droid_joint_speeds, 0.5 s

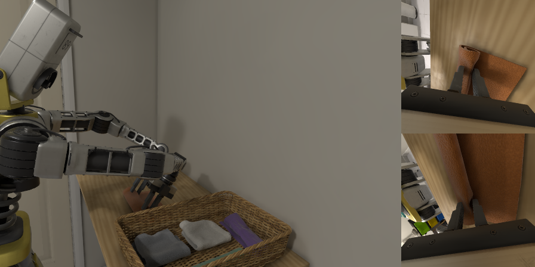R joints 78 4 -100 51 -65 95 -38, 422 -20 33, -56 5 -82, 82 -8 -57, 20. L joints 86 17 -115 59 120 -95 -58, 436 148 36, -56 6 -82, 82 -8 -57, 20. Torso joints 448. Base. Camera 53 -903 532, 55 81 -21, 83 -55 4

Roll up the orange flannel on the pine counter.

[0.16, 0.17, -0.04, 0.47, -0.22, -0.30, 0.26, 0.80, 0.21, 0.19, -0.05, 0.46, -0.16, 0.39, 0.21, 0.80, -0.001, 0.000, 0.000, 0.000]
